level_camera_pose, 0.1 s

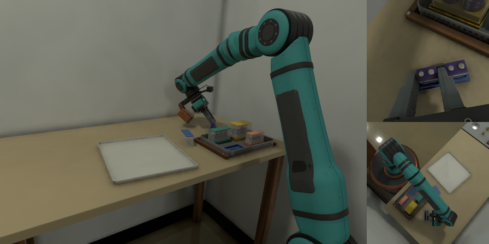R 159 320 1104, 62 77 -15, -23 0 -97, 28. Camera 367, 2 29 96, 100 -6 0
R540580526562577485477500403028

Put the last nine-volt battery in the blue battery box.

R534576527
